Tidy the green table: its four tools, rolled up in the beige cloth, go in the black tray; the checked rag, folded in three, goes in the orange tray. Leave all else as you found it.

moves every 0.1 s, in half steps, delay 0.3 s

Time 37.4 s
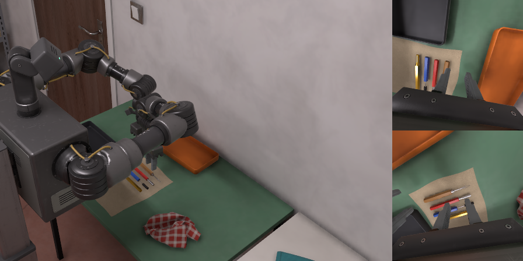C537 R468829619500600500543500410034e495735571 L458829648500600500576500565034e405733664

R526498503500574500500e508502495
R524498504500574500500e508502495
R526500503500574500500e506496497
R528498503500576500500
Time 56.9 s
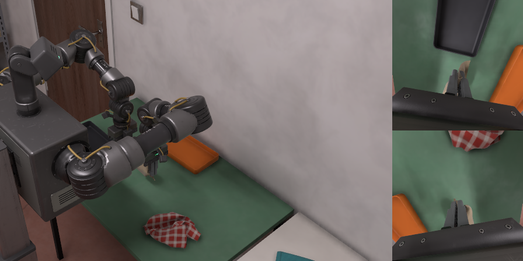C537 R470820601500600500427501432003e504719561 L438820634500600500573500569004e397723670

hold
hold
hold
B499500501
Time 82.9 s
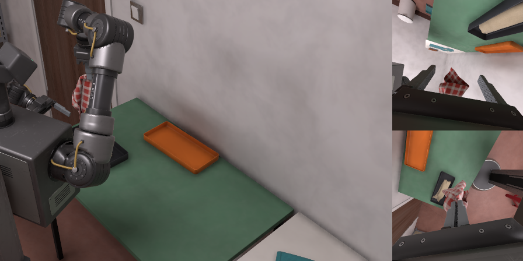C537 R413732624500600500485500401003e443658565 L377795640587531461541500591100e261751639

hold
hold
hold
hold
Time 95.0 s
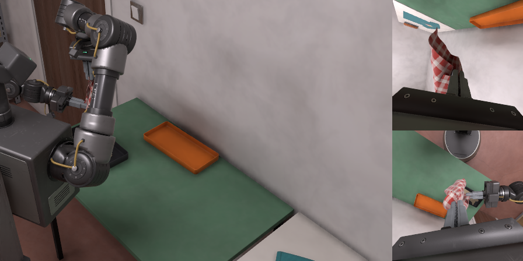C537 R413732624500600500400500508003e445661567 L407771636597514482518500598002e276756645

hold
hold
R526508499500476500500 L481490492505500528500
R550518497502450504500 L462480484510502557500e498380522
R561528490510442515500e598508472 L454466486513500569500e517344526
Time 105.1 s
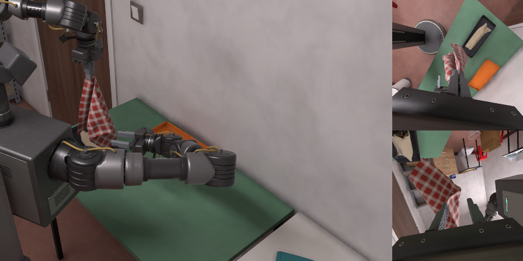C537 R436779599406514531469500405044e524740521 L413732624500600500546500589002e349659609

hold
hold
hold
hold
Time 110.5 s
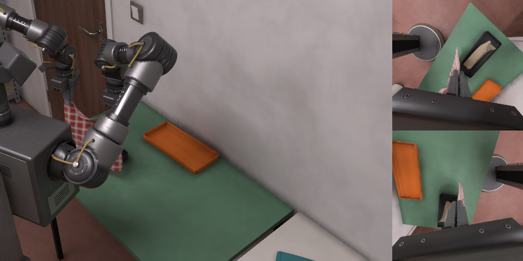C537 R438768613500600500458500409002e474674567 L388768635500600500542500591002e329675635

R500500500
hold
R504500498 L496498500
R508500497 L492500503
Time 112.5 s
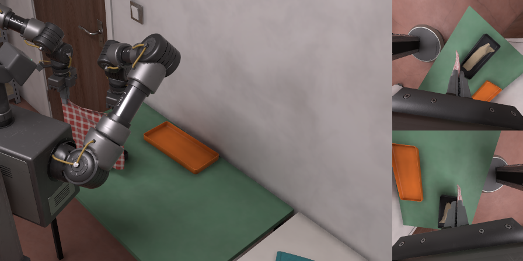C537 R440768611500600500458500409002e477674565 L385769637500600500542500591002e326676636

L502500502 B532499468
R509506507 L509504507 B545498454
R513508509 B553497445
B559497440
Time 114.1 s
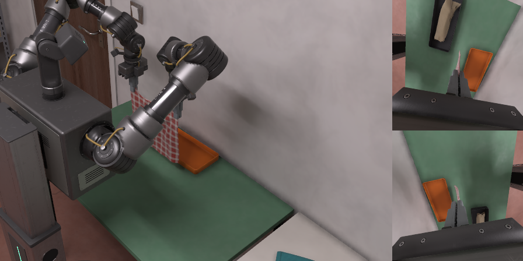C537 R491768620500600500432500427002e511674565 L446768661500600500568500573002e391676679

L496498498
hold
R500500500
hold
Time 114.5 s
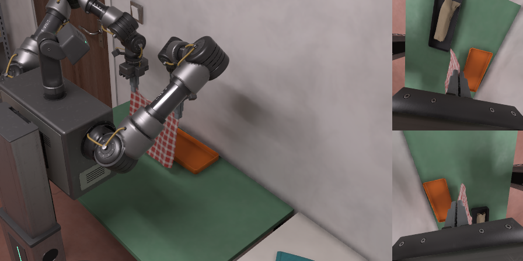C537 R492768620500600500432500427002e511674565 L447768662500600500568500573002e391676679

R509504507502500498500 L509502509502500498500
R529510531509500491500 L531510531509500493500
R552516553515500486500 L552518553515500486500
R565522566517502484500 L565522566518502482500
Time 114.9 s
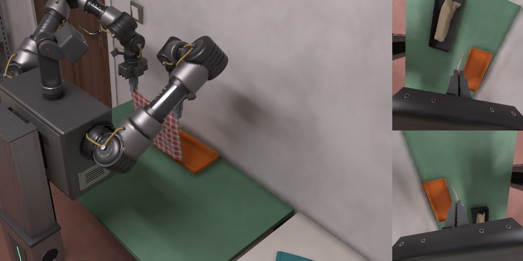C537 R491768620500600500432500427002e511674565 L447768662500600500568500573002e391676679

R567524568518502482500e499520526 L569522570518502482500e526518499
R567522570520502480500e497520526 L569522570520502482500e528520497
R558518559518500482500e500518522 L560518560518500482500e526520499
R536510535 L536510537
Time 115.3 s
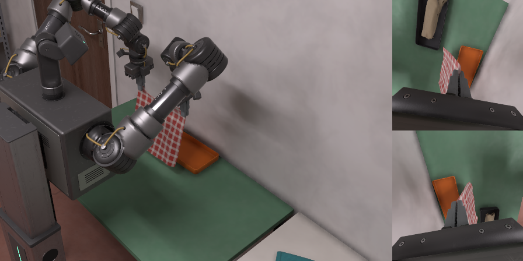C537 R500771628507599508432510427002e512677568 L455771670507599508568490572002e394679680

R513502513506500495500 L514502515506500495500
R500500502
hold
hold
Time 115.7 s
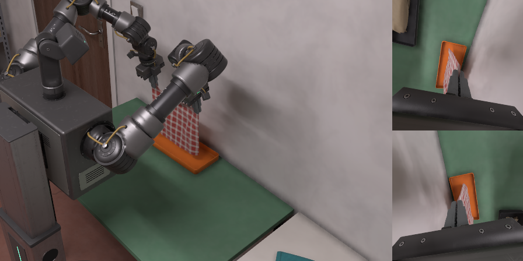C537 R511775640517597518433525430002e511680573 L467775682517597518567475570002e399682679

hold
L500500498
R502500498 L502500496
hold
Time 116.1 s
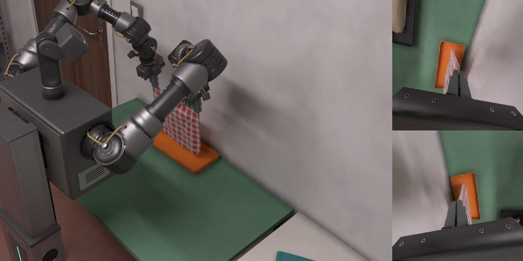C537 R511775640518597519433526430002e511681573 L467775682517597519567474570002e399682679

hold
hold
hold
hold
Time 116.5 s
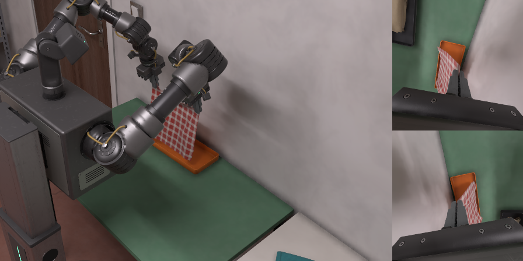C537 R511775640518597518433526430002e512681572 L467775681517597519567474570002e399682679

hold
hold
hold
hold
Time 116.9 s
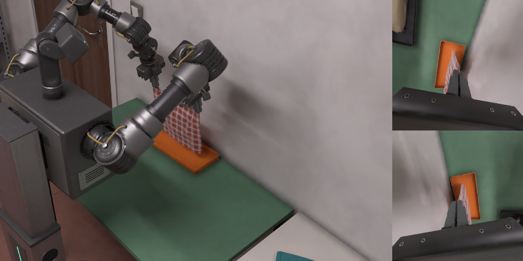C537 R511775640518597518433526430002e512681572 L467775681517597519567475570002e399682679

hold
hold
hold
hold
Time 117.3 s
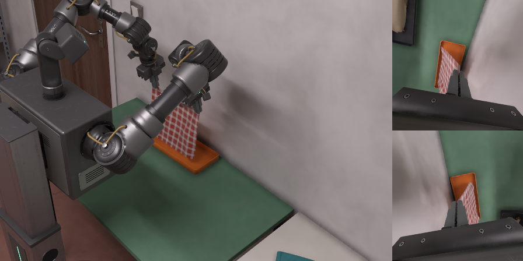C537 R511775640518597518433526430002e512681572 L467775681517597519567475570002e399682679

hold
hold
hold
hold
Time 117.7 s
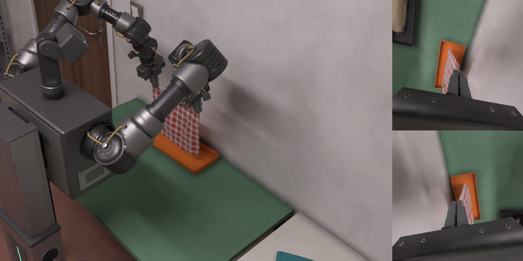C537 R511775640518597518433526430002e512681572 L467775681517597519567475570002e399682679

hold
hold
hold
hold
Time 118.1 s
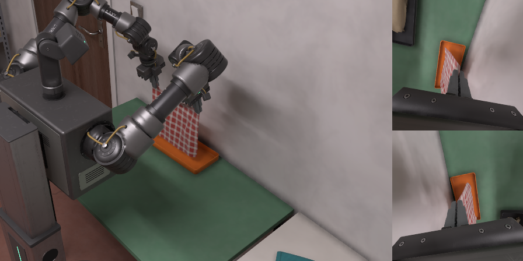C537 R511775640518597518433526430002e512681572 L467775681517597519567475570002e399682679

hold
hold
hold
hold
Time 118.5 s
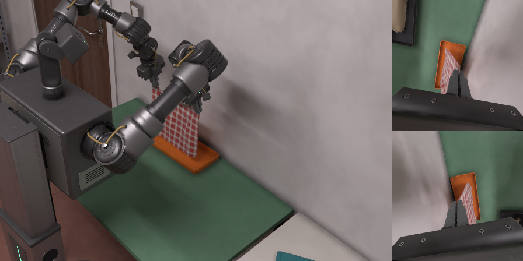C537 R511775640518597518433526430002e512681572 L467775681517597519567475570002e399682679

hold
hold
hold
hold
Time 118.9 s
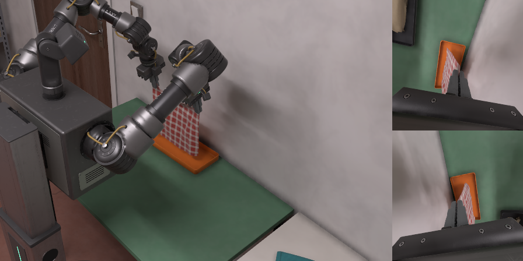C537 R511775640518597518433526430002e512681572 L467775681517597519567475570002e399682679

hold
hold
hold
hold
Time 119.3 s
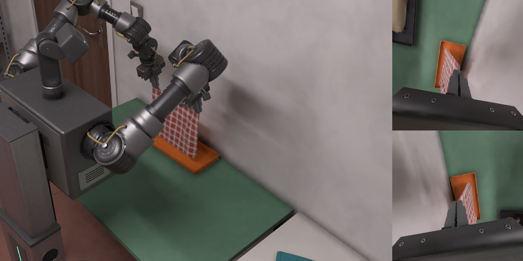C537 R511775640518597518433526430002e512681572 L467775681517597519567475570002e399682679

hold
hold
hold
hold
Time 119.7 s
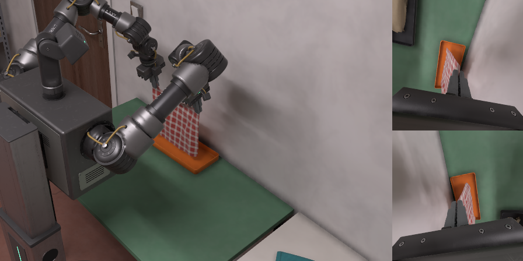C537 R511775640518597518433526430002e512681572 L467775681517597519567475570002e399682679

hold
hold
hold
hold
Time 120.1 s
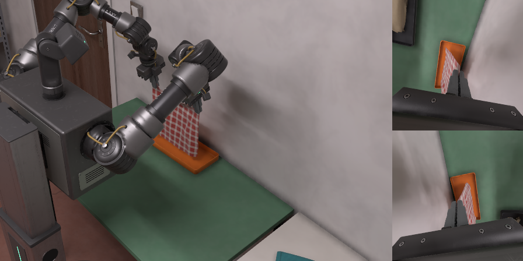C537 R511775640518597518433526430002e512681572 L467775681517597519567475570002e399682679

R500516498498500502500 L500518498498500500500
R498532496 L500538498496500502500
R498544496496500504500 L498550498
R500544498496500504500 L500548500496500502500
R507542505496500502500 L507546505496500502500
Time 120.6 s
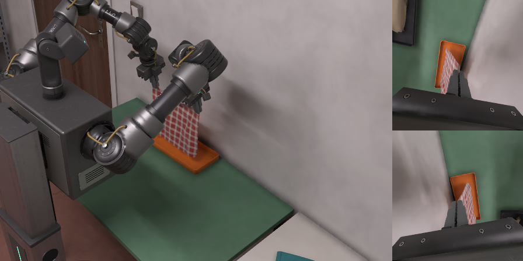C537 R511777639517597518433524430002e513683573 L467777681517597518567475570002e400685680

R516540515498500502500e514546519 L516544515
R527538529e512550523 L527542529500500502500
R538542538 L538542538
R540542542 L542544542e531556505
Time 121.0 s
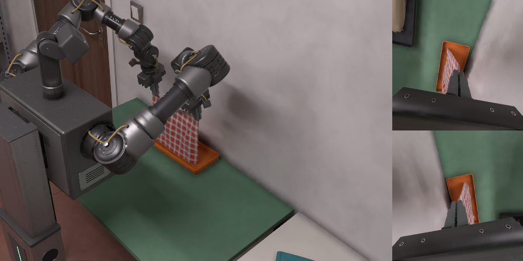C537 R511785639515598515433521429002e514687576 L467786681515598515567478571002e403689682

R538548540e505560530 L538546542
R536546541e503564532 L536546541
R534548537 L534546537e530554497
R520544520 L520544520e517556506
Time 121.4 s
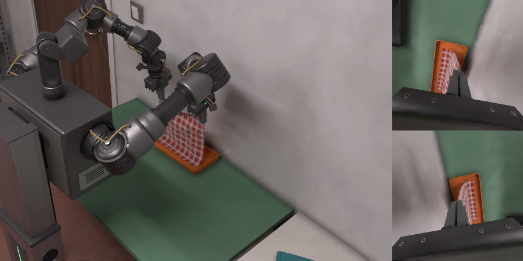C537 R518793646514598515432520429002e515697581 L474794688514598515568480571002e409698682

R502542500 L502542500e501542512
R478538478 L478538478e489522515
R464534461 L464534461
R457536454 L457536454
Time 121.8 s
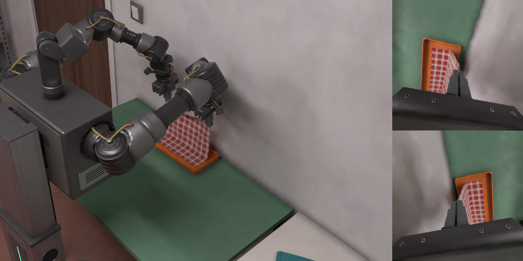C537 R524802653514598515433520429002e516708586 L480804695514598515567480571002e414710682

R459542456 L457542456
R462548460 L460546460
R462550462 L462548462
R462548460e515540492 L464546461
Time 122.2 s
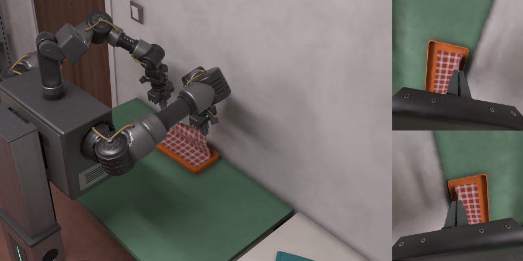C537 R517811646514598516433521429002e519712583 L474812688514598516567479571002e411715686

R462546462e515544492 L464544461
R471546467 L469544467
R480546480 L480544480
R507538507 L507538507
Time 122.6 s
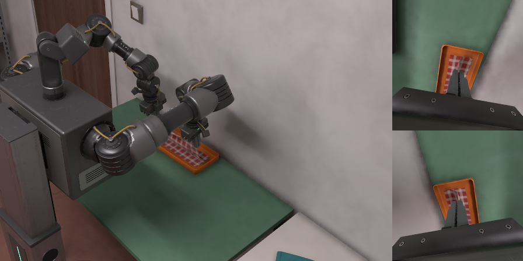C537 R510821638514598515433521429002e522719582 L466822680514598516567479571002e409720688

R531530533 L531528533
R543530546 L543528546e513540493
R543536546 L543534546
R538542540e488550517 L538540540
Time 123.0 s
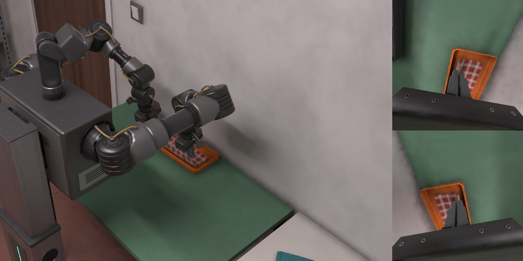C537 R507828635514598515433521429002e523724582 L463829677514598516567479571002e410725689

R534544537e487554515 L536540537
R527546525 L527542525e513548487
R518542518 L516542517e507552491
R509526509 L507526509e502534496
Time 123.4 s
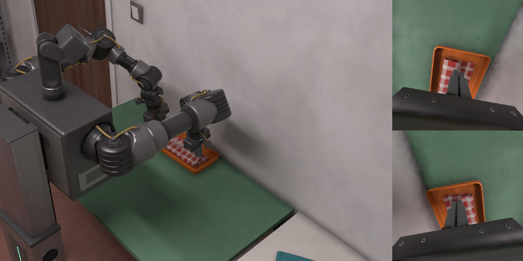C537 R516835644514598515433520429002e520732586 L472836686514598515568480571002e413732687

hold
hold
hold
hold
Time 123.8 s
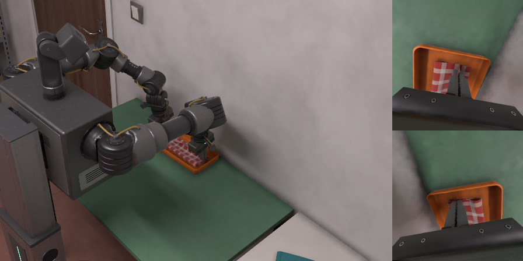C537 R520843648514598515433520429002e518740588 L476844690514598515568480571002e415741684

hold
R502500502500500500510 L502500502500500500510
R502500504500500500518 L504500504500500500518
R505500506 L505500506
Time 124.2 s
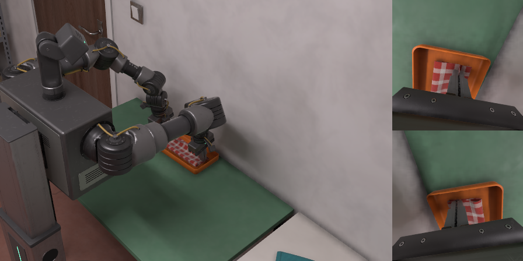C537 R520843648514598515433521429002e518740588 L476843690514598515567479571002e415741684

R507500507 L507500507
R516496517 L514496517
R520490522 L522490522
R516468517 L516468519
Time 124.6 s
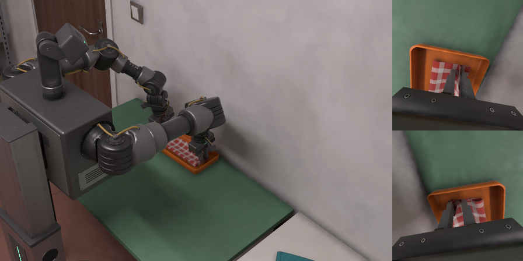C537 R520843649514598515433521429020e518740588 L476843691514598515567479571019e415741684

R504446502500500498540 L502446504500500500540
R490426479500502498540 L479426488500500500540
R476418460500500500540 L459418474500500500540
R468412445500500500540e536424456 L446412465500500500540e451424535
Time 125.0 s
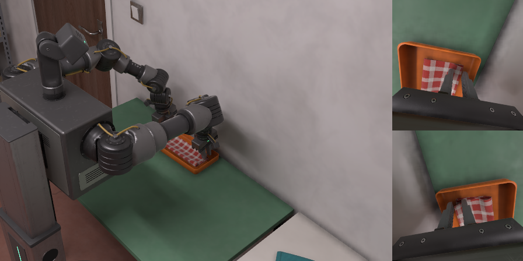C537 R524840652514598515433521429020e517737589 L480840694514598515568479571020e416738683

R464412439500500500540e531424453 L442412460500500500529
R463412435500500500531e527424451 L438410458
R466418437 L440418462
R476444458498500502500 L459446476
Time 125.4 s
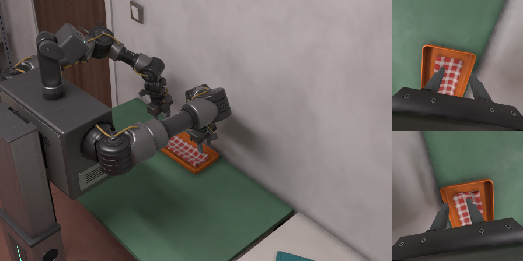C537 R520826646515598515433521429049e522727584 L473826690514598516567479571061e410729689

L483478490
hold
R502504502
L500502500
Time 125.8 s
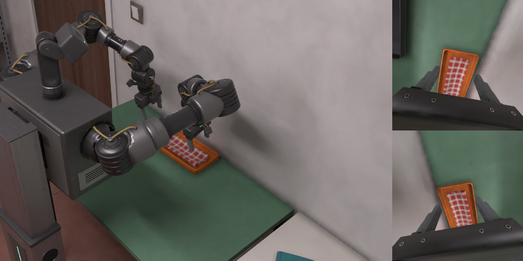C537 R513810634515598516433522429080e526714575 L462810683515598516567478571080e401716693

hold
hold
hold
hold
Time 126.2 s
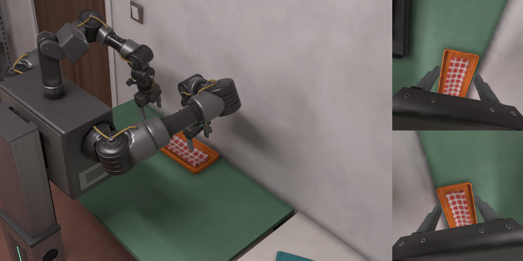C537 R513810634514598515432521429080e526714575 L462810683514598515568479571080e401716693

hold
hold
hold
hold
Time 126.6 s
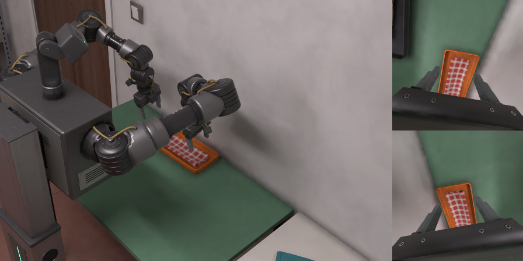C537 R513810634514598515432521429080e526714575 L462810683514598515568479571080e401716693

hold
hold
hold
hold
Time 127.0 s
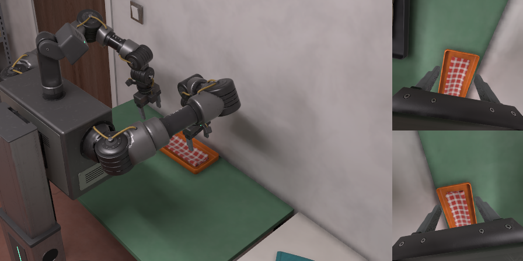C537 R513810634514598515432521429080e526714575 L462810683514598515568479571080e401716693

hold
hold
hold
hold
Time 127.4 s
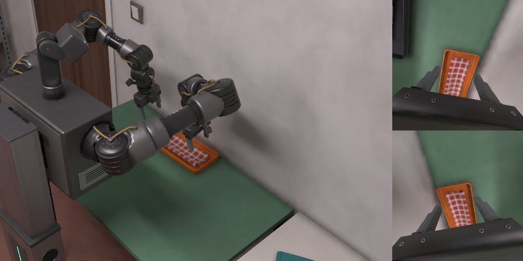C537 R513810634514598515432521429080e526714575 L462810683514598515568479571080e401716693

done
